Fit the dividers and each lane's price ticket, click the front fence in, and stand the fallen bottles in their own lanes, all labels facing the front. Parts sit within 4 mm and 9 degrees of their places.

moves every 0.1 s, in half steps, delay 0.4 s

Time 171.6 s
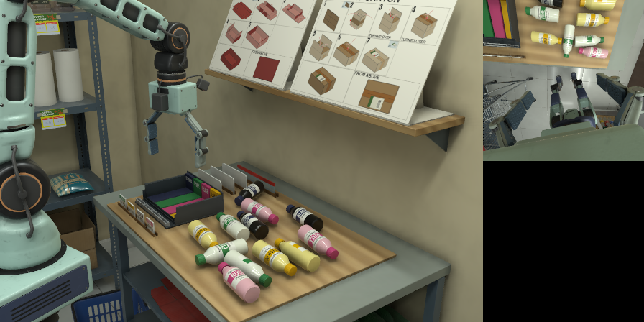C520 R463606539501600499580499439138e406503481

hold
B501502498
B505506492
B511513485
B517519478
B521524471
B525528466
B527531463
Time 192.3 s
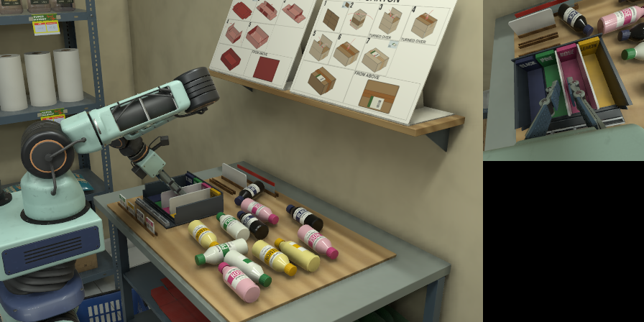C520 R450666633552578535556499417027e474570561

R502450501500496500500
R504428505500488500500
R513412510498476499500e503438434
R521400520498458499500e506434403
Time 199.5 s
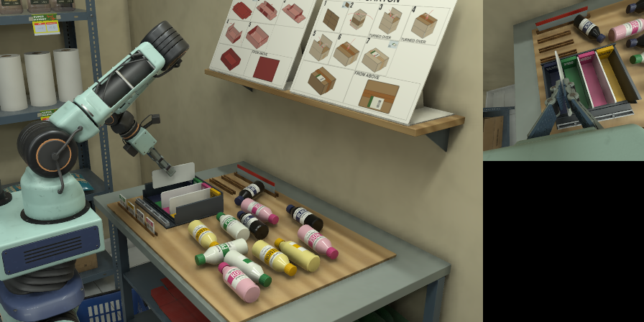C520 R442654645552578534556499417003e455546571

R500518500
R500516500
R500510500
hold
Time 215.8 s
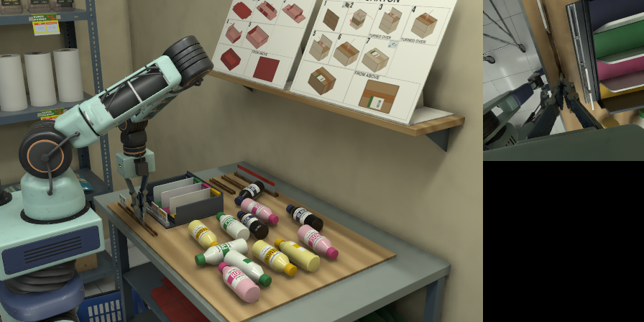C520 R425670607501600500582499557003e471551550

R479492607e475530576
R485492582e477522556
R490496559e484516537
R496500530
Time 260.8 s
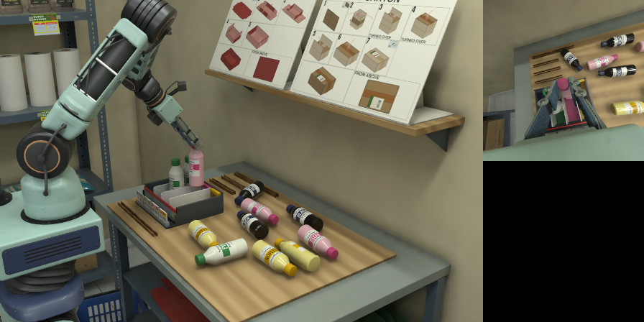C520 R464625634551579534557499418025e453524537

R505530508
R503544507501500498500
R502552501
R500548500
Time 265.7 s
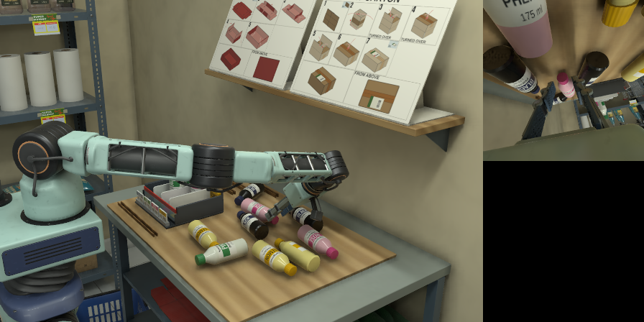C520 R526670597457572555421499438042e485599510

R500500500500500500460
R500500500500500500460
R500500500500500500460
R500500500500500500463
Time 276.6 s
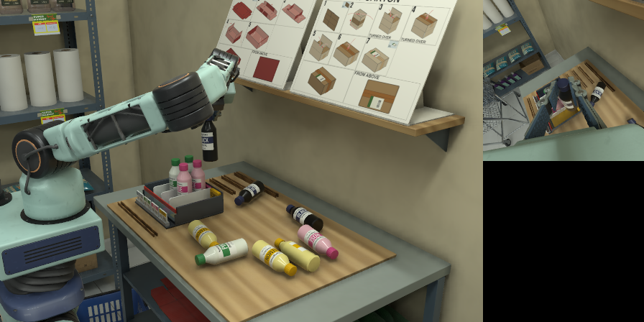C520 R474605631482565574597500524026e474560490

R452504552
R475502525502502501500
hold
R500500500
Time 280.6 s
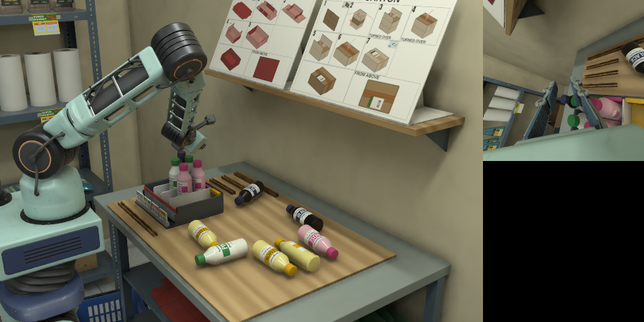C520 R466629645511538592568565465032e470541518

R541526478511558563500e506510509
R538532481511560563500e509514512
R534536483509560562500e512518514
R531542484509558562500e513520513
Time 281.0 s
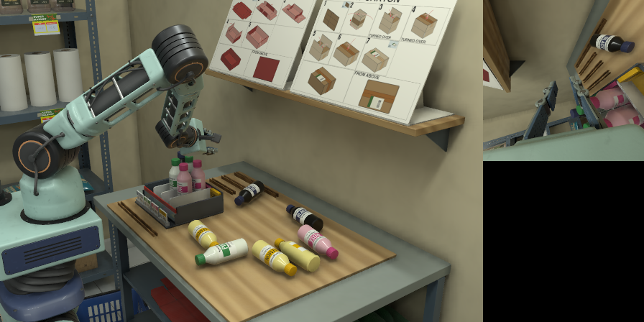C520 R477631639532541585510588454032e470542516

R528548484511558563500
R524552487511558563500
R522554487511558563500
R520556486511558563500
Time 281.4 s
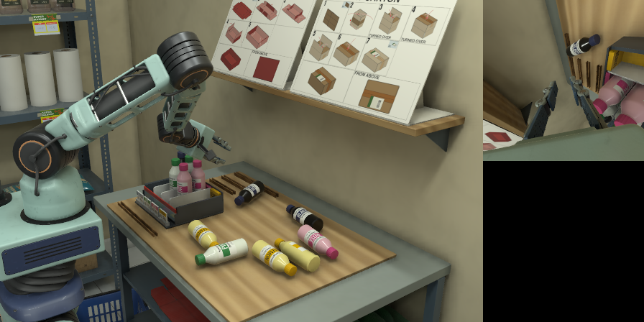C520 R486638635545554571450581470032e472545518

R520556486509558562500e521542496
R519556488509558562500
R518548490508548552500
R512536491508536540500
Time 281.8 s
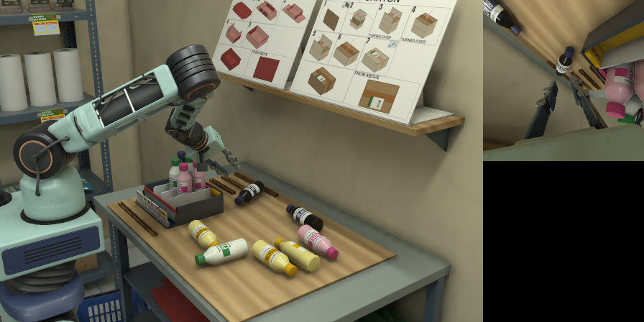C520 R491649632544570556413549508032e476552520

R506520494504522524500
R503506499501510510500
hold
R500500500
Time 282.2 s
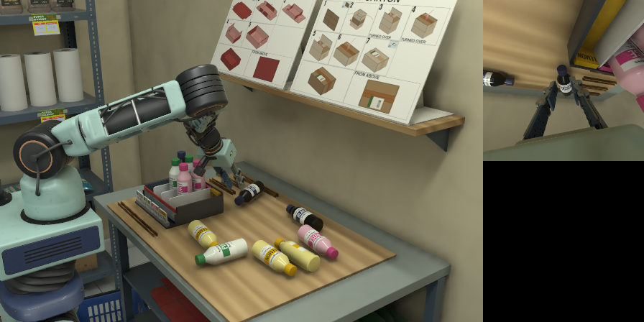C520 R495660630531583546411508546032e480561520

hold
R502512501498498499500
R504532505498496499500
R507548511500494500500e512538512
R509552512e513544510
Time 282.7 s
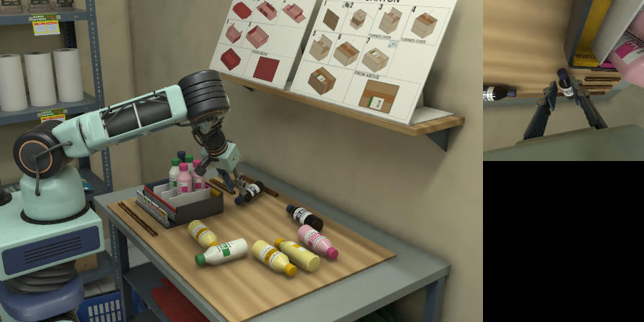C520 R496662630528585545415501552032e481564519

R505540508e509534512
R502518504
hold
hold
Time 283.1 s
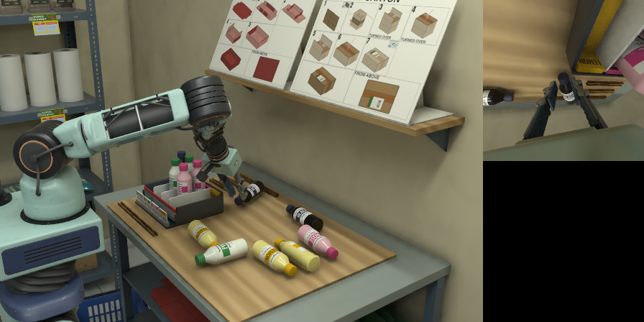C520 R497668631527585545413501550032e483568521

R500500500500500500468
hold
hold
hold
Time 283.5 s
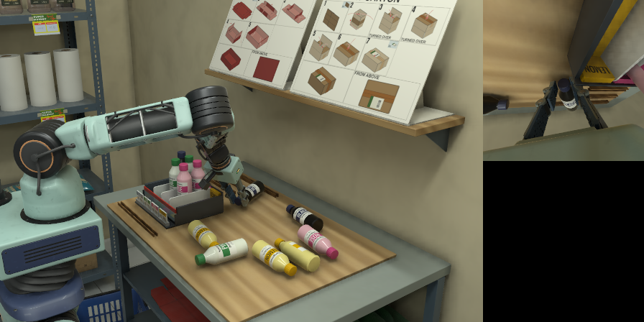C520 R497673632527585545413501549032e484572522

hold
hold
R501498498498500499500
R504488498488492497500
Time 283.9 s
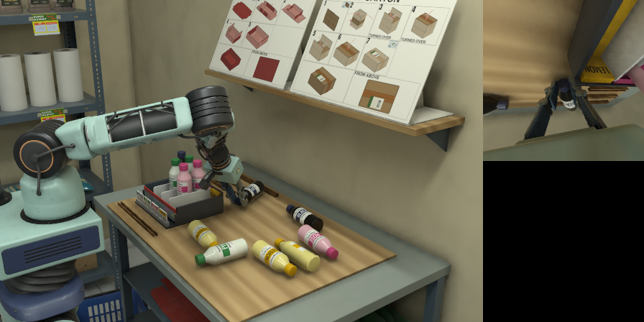C520 R497673632527585545413501549026e484572522

R508474498474484496500
R513454498456472495500e479444562
R514438499444460492500e476458577
R514430508439452489500e471472597
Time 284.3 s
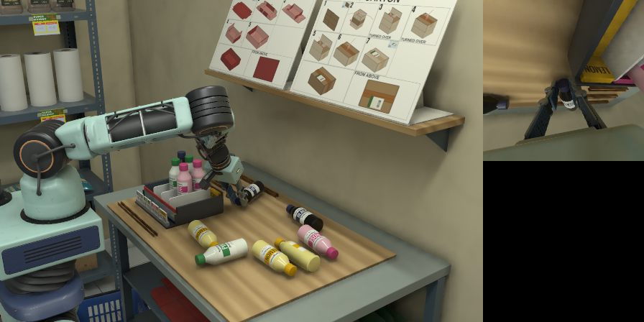C520 R497673632527585545413502549025e484572523

R515432518438446486500
R516442524446440481500
R521446527452434478500
R520436529459430475500
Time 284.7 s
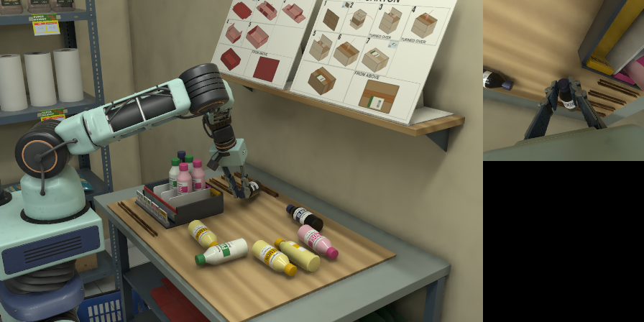C520 R500666631524593526407515533025e480562535

R513422532463430475500
R502404534469434474500
R494392534475440475500
R486386534475440475500e467446501
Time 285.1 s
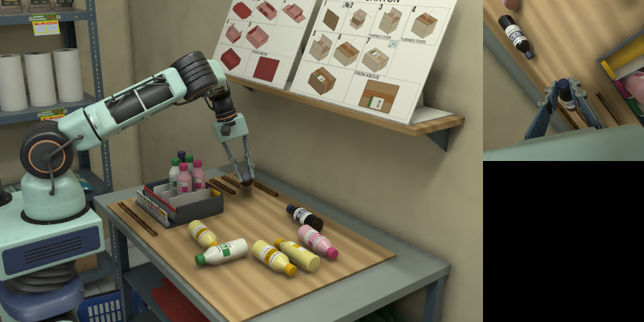C520 R504651636532594492408530474025e472560557

R480388532475440475500
R458398531474438473500
R432412527477436472500
R409440519481440474500
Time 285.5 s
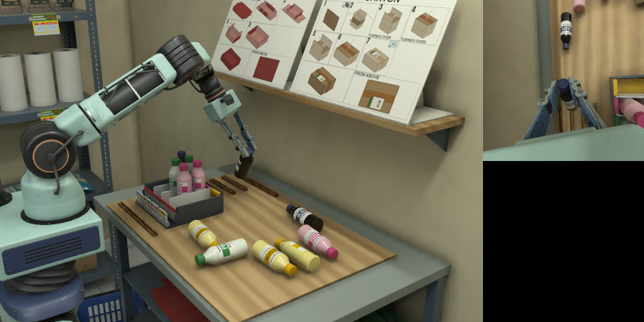C520 R505634642551585490435531431025e463550564

R393464510484446476500e465450474
R386482506486452480500
R381490503488454481500
R382494501490458482500
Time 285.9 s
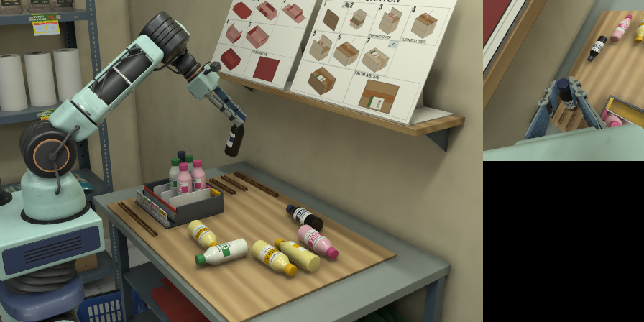C520 R498611649569572503479524405025e455537561

R384498497491462485500e468474499
R388500495493468489500e472482504
R394504494494474491500e469488512
R414504495497482493500e475492515
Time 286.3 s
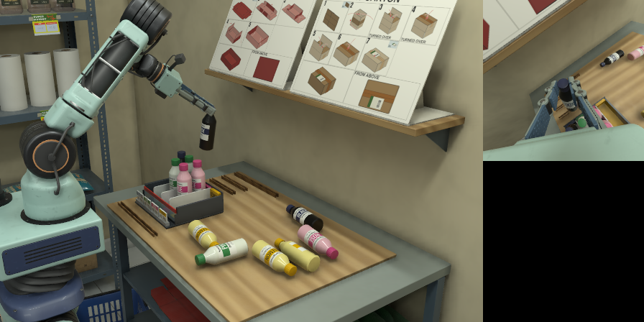C520 R471603652575560528527510404025e446527556

R442504495498488496500
R473502498
hold
hold
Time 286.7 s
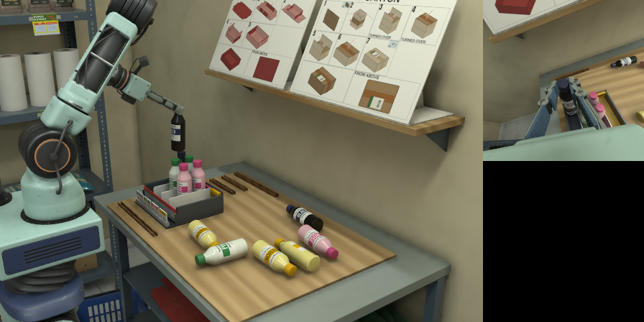C520 R446603651572554544551501414025e439522557

hold
R500520500503500499500
R500542500504500498500
R502562501e514534539
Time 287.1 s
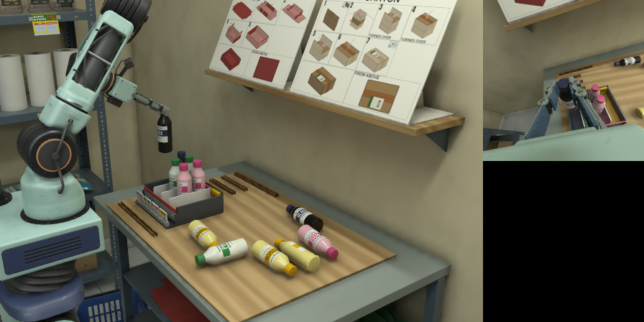C520 R438604650571553547556499417025e436521559

R501572498e519542546
R501578498502500501500e517546548
R500576500e515548549
R500578500e513552548
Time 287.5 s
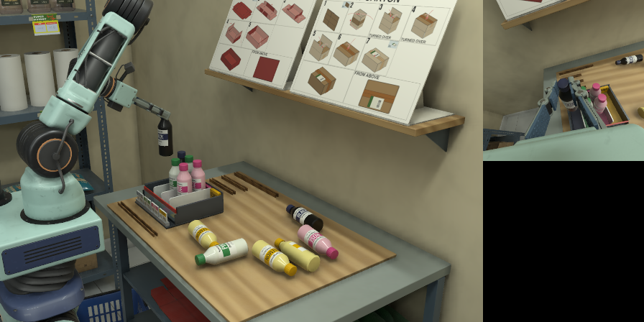C520 R438608650571552548556500417025e437523562

R500576500e511552544
R500562500
R500548500
R501532498
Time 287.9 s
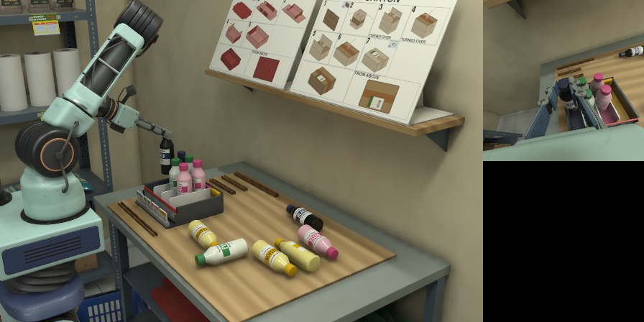C520 R438625650571551549556501417025e441533573

R501522498
R498510499
hold
hold
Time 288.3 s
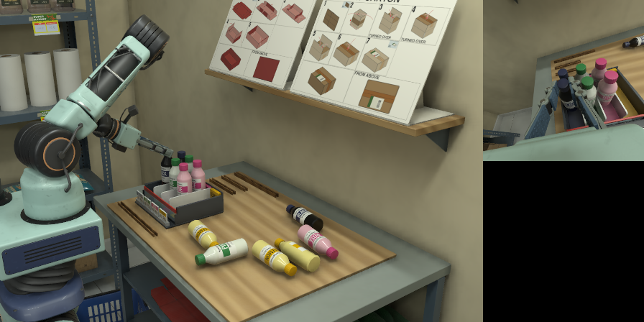C520 R438639651571551549556501417025e442543581

hold
R500502500500500500510
R500502500500500500507
hold
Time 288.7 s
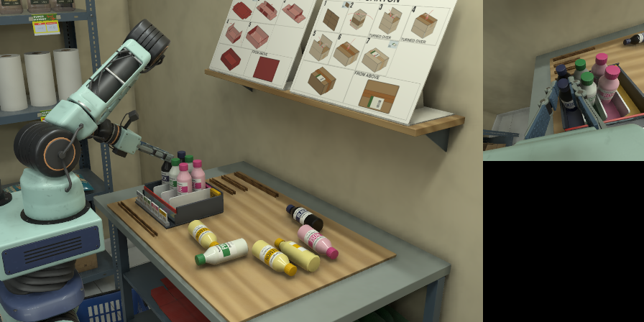C520 R438642650571551548556501417025e442545582

hold
R497488498
R488468493
R488442486498504503500e498458466
R498418480495510511500e503438438
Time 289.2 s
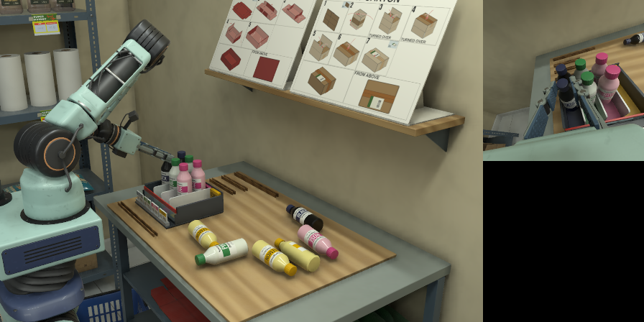C520 R438643650571551548556501417032e442545583

R523414467493516519500e510428410
R555424449491524527500e522432387
R580450434493528531500e533446377
R592478425496526530500e538466380
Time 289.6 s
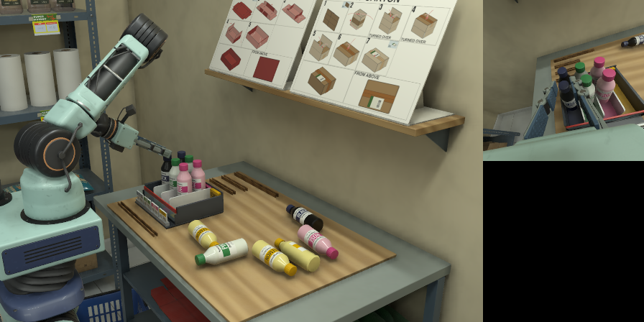C520 R437636649571552547555501417032e441540579

R596494420497526531500e540482381
R597500418498526529500e538496387
R596502420497524528500e534506394
R596502420498524527500e531514399
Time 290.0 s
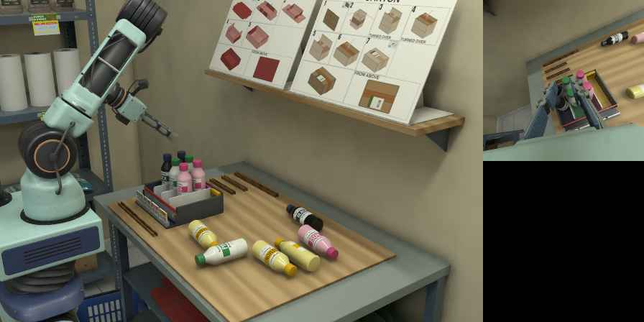C520 R444621641567565535543504410032e446526556

R597502421499526528500e533524400
R599502418501526529500
R597502418504526528500
R595502422505526526500
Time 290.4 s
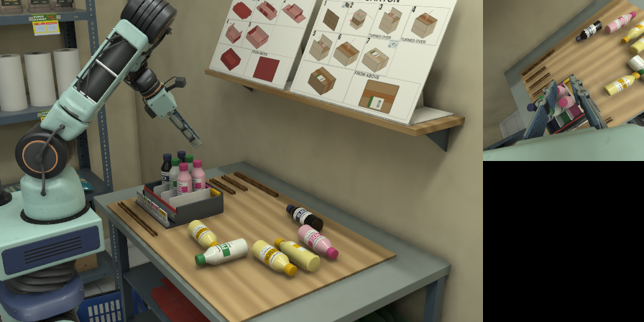C520 R465620623555580522523510403032e454524531

R595502422507526527500
R596502420507526527500e523550432
R597500418509526527500e522554441
R595500422510526525500e519552450
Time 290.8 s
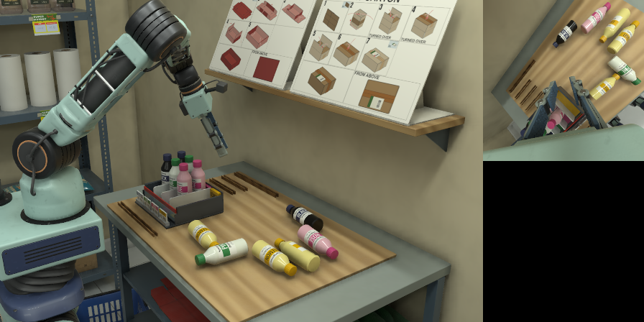C520 R489620603537592513499514401032e460531510

R595502422510528525500
R595504422510528525500
R595512422513528524500
R591526427516528524500
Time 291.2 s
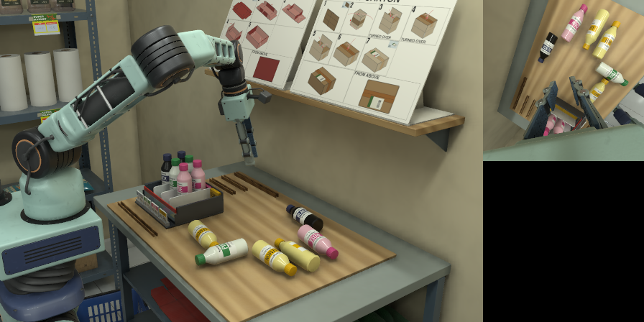C520 R510621586519597513477517404032e465541495

R584548432519530523500
R573572442521532522500
R563590450521532520500
R557600457522530518500
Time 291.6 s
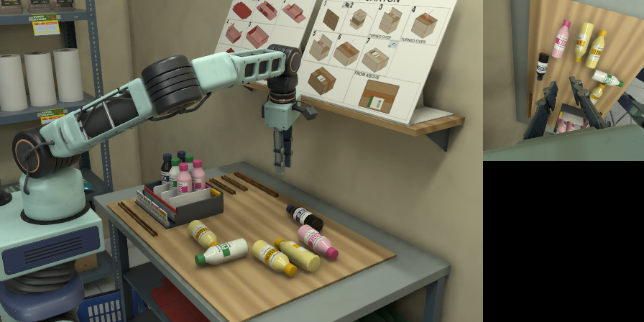C520 R530622568502598520454519413032e470553488

R551604463520528517500
R548604464520528517500
R541588471518524513500
R531564477514518508500
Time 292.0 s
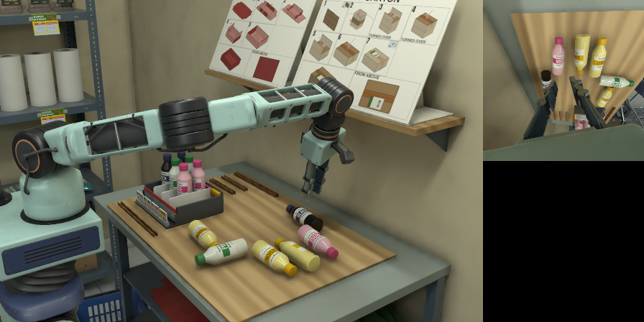C520 R546637555491593536432520430032e476571486

R518536485507512504500
R509514494502506501500
hold
hold
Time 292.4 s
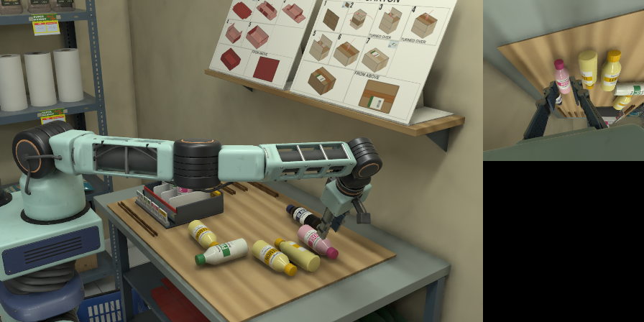C520 R556658547488585552417520448032e480591489

R500500500
R500512504
R503532511
R504546516
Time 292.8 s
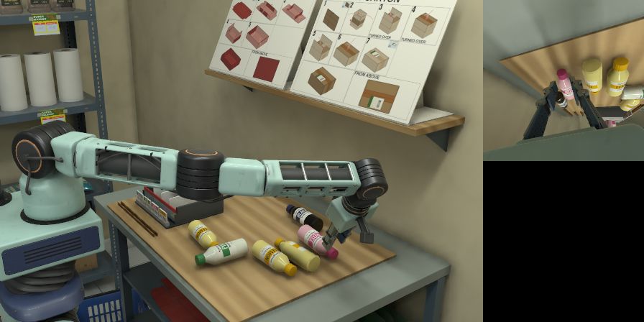C520 R559663545489582555414520453032e480596490

R505550519
R501536514
R500518507
hold
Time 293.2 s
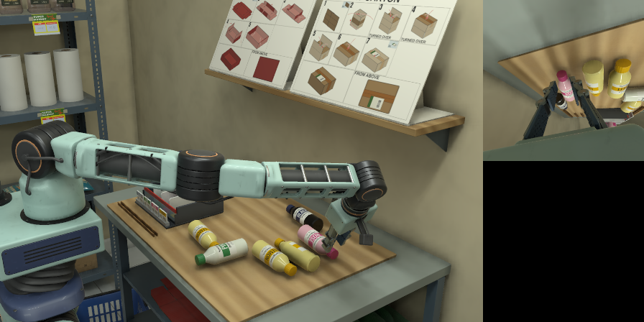C520 R559666546489583555414520453032e481597491

hold
hold
R500500500500500500468
hold
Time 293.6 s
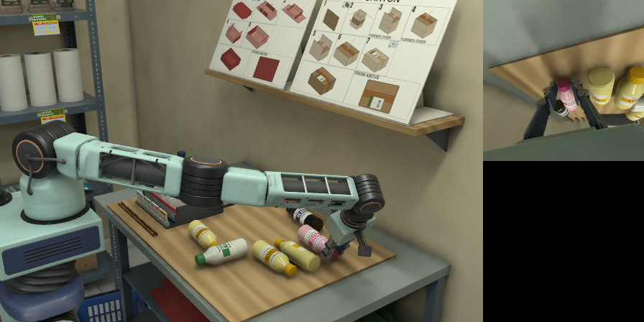C520 R559674549489583555414519453032e481601495

hold
hold
hold
hold
R500492504494498494500
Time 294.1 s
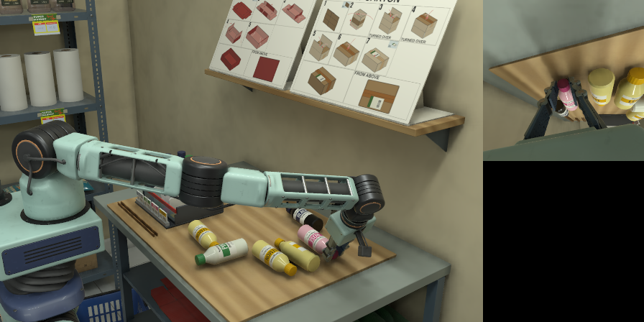C520 R559674549489583555414520453026e481601495

R494478510487494487500
R486458519474490477500
R476442528465486469500
R468434534459482463500
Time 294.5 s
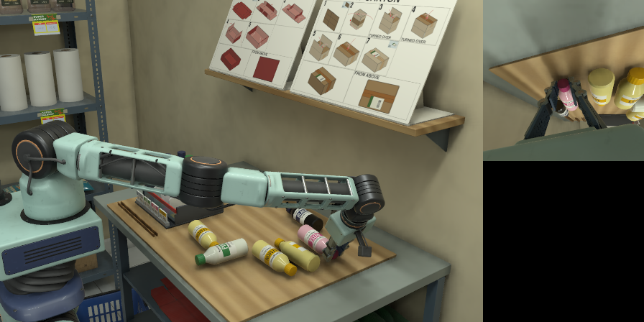C520 R559674549489583555414520453026e481601495

R455424550454476456500
R443422563452470452500
R427428573455466454500e471366555
R415440570465466462500e468392556
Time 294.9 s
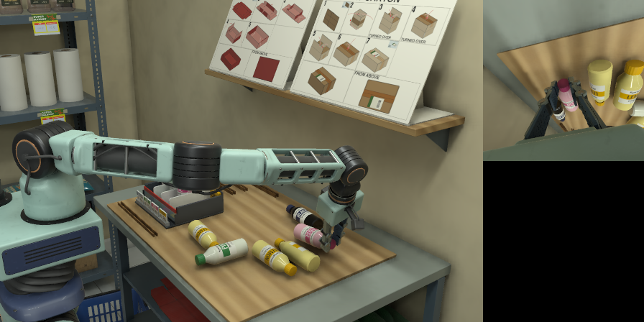C520 R557666553501593538421524443026e479587487

R409452561474468470500e465412546
R399458558481470474500e463422545
R394462555484474476500e465432546
R393464552484474476500e467442550
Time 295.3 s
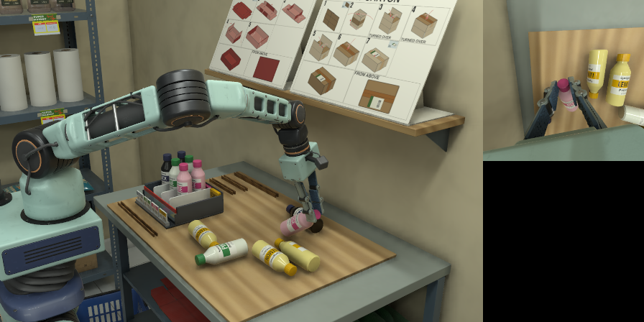C520 R548652563528595510441525423026e473555493

R394468550486476477500e468452553
R392470547487478478500e467458557
R389470544489480479500e471464559
R387470543491480480500e470470564
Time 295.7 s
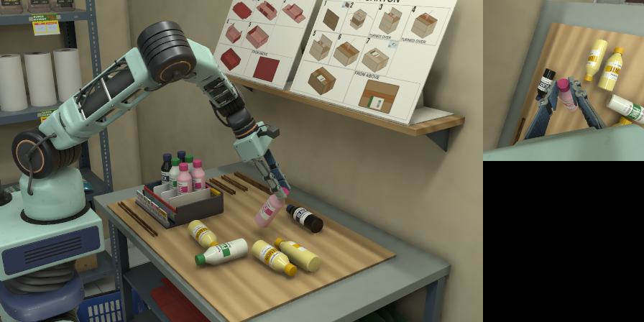C520 R524640578552586502470520407026e465537504

R387472543493480481500e471476571
R388474542491480480500e470480580
R389476540490480482500e470488587
R386478541492482483500e469496593
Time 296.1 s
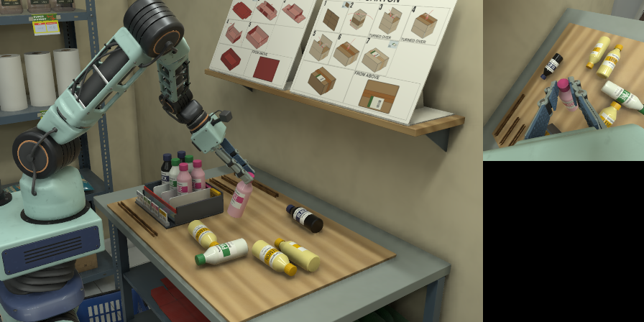C520 R501633589566575504490514402026e458527516

R383482541493484484500e467506604
R386488541494486487500e464516609
R386496538496490491500e462524613
R387502539497492493500e457530612
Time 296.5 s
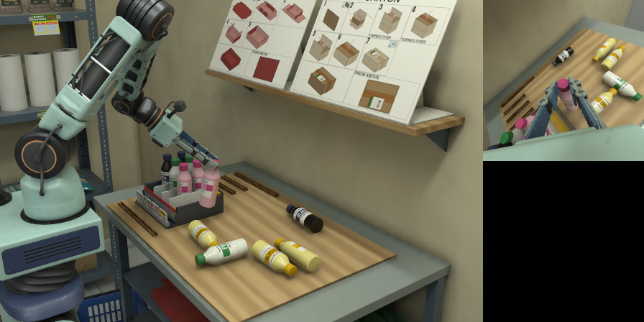C520 R476627599576564511507508401026e451522533

R416508549496494495500e465538596
R456512557498496496500
R502510550
R529504537
